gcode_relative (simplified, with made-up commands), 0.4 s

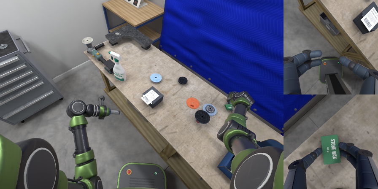R 590 -642 921, 0 -35 -94, -99 -12 4, 43, tips 0 -31 146, 12 28 147, -12 30 147. L 432 204 1054, 36 -21 -91, -8 -98 19, 40, tips 0 29 130, 12 -28 131, -12 -28 131. Base. Head 3 57. Camera 102 3 1792, 54 3 -84, 5 -100 0

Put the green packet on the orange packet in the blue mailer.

T1 G91 G1 X-1.0 Y5.7 Z55.4 A0.5 B-0.1 C1.6 S36.2
T1 M100 (thumb) 0.0 4.5 -1.4
T1 M100 (index) 0.0 -2.3 -1.1
T1 M100 (middle) 0.0 0.4 -0.8
T2 G91 G1 X0.6 Y-0.5 Z-0.2 A0.0 B0.0 C0.0 S39.8
